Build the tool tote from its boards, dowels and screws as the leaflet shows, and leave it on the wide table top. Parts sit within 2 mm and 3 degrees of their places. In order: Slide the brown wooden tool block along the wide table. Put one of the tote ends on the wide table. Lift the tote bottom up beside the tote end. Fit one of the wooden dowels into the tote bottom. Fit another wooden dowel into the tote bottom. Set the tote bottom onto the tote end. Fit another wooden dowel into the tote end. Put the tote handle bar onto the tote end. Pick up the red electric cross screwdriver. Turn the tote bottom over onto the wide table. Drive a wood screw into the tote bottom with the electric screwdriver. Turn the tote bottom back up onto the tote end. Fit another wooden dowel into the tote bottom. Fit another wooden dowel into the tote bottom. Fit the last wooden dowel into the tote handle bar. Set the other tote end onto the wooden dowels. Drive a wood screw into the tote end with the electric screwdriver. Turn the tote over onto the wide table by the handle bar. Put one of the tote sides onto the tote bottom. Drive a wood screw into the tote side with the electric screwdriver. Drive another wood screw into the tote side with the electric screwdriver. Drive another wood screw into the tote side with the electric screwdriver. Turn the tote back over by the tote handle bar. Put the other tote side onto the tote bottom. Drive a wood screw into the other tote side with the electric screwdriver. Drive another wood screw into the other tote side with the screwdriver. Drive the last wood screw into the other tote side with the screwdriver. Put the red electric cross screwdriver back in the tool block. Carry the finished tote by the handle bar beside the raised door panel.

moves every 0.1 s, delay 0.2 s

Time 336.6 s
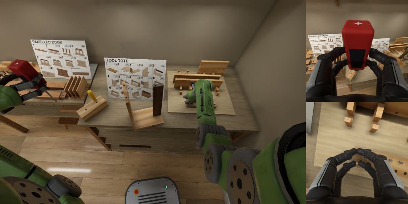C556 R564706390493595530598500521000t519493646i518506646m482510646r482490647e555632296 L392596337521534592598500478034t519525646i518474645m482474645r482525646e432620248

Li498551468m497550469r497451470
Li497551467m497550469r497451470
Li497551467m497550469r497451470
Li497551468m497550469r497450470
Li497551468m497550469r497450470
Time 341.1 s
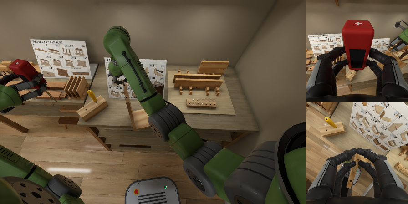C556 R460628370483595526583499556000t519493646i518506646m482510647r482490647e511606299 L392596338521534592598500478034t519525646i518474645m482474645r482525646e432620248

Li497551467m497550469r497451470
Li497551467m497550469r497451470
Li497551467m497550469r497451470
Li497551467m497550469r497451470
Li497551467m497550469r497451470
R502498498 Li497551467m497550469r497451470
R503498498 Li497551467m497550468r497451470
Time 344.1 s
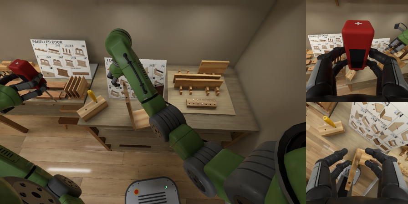C556 R461630370483595526583499556046t519468646i518530647m482531647r482469647e512607299 L392596337521534592598500478034t519525646i518474645m482474645r482525646e432620248

Li497551467m497550468r497451470
Li497551467m497550468r497451470
R501499500497500498500 Li497551467m497550468r497451470
R500500501491500495500 Li497551467m497550468r497451470
R500500501487500492500 Li497551467m497550468r497451470
R500500502485500490500 Li497551467m497550468r497451470
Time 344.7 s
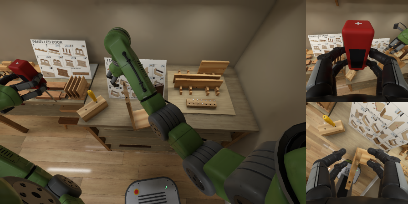C556 R461630371486596522583499556051t519466646i518534647m482534646r482466646e511606300 L392595338521534592598500478034t519525646i518474645m482474645r482525646e432620248

R500501501487500491500 Li497551467m497550468r497451470
R501502500491500494500 Li497551467m497550468r497451470
R502504499495500497500e496484506 Li497551467m497550468r497451470e499501501
R503504498e499493503 Li497551467m497550468r497451470
R503506497e501502500 Li497551467m497550468r497451470
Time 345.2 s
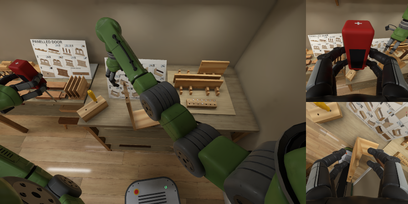C556 R461632371500600500583500556051t519466646i518534647m482534646r482466646e505589309 L392596337521534592598500478034t519525646i518474645m482474645r482525646e433620247

R504510496e502508499 Li497551467m497550468r497451470
R504516496e503512496 Li497551467m497550468r497451470
R504523495 Li497551467m497550468r497451470
R504533495 Li497551467m497550468r497451470
R503542496 Li497551467m497550468r497451470
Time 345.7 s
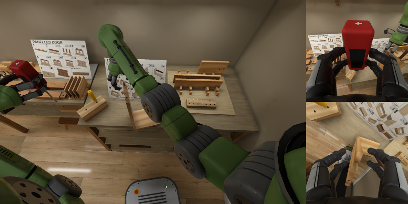C556 R462638370500600500583500556051t519466646i518534647m482534646r482466646e505591308 L392596337521534592598500478034t519525646i518474645m482474645r482525646e432620248

R503542497 Li497551467m497550469r497451471
R502531498 Li497551467m497550469r497451471
R501521499 Li497551467m497550468r497451470
R501521498 Li497551467m497550468r497451470
R502525498 Li497551467m497550469r497451471
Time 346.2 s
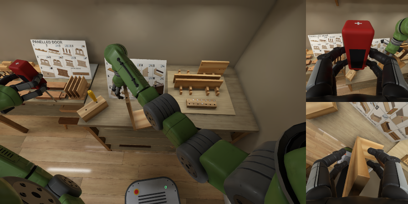C556 R462656369500600500583500556051t519466646i518534647m482534646r482466646e507601306 L392596337521534592598500478034t519525646i518474645m482474645r482525646e432621248

R503530497 Li497551467m497550469r497451471
R503531497 Li497551467m497550469r497451471
R504528497 Li497551467m497550469r497451471
Li497551467m497550469r497451471
Li497551467m497550469r497451471
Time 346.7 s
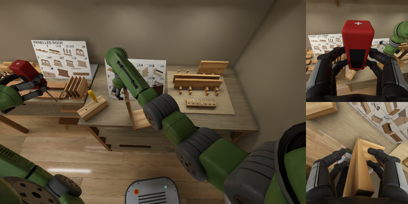C556 R461660372499600502583500556051t519466646i518534647m482534646r482466646e506602309 L392596338521534592598500478034t519525646i518474645m482474645r482525646e431621250

Li497551467m497550469r497451471
Li497551467m497550469r497451471
Li497551467m497550469r497451471
R504519496t500505500i500495500m500495500r500505500 Li497551467m497550469r497451471
R504506496 Li497551467m497550469r497451471
R503491497i500495500m500495500e501501496 Li497551467m497550469r497451471
R502476498t500504499i500493499m500494499r500506499e500496500 Li497551467m497550469r497451471
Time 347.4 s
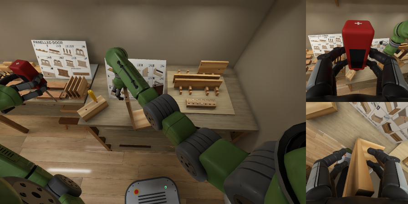C556 R461659371499600501583500556047t519469646i518532647m482532647r482468646e506602309 L392596338521534592598500478034t519525646i518474645m482474645r482525646e431621250

R502459498t500513497i500480495m500480495r500520495e499484501 Li497551467m497550469r497451471e500500500
R503447496t500503500i500495499m500495499r500505499 Li497551467m497550469r497451471
R506446498t500497501i500505501m500504501r500496501 Li497551467m497550469r497451471
R511451503500501500500i500511503r500490503 Li497551467m497550469r497451471
R520462512499503502500i500507502r500493502 Li497551467m497550469r497451471
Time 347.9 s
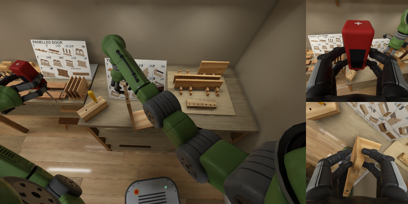C556 R462643369500600500583500556026t519478645i518520645m482519644r482479645e507597306 L392596337521534592598500478034t519525646i518474645m482474645r482525646e432621247

R532475520499505504500r500497501 Li497551467m497550469r497451471
R541487525499506505500r500500499 Li497551467m497550469r497451471
R546497525500506505500i500500499r500501499 Li497551467m497550469r497451471
R549504523501506505500 Li497551467m497550469r497451471
R549511519502506504500 Li497551467m497550469r497451471
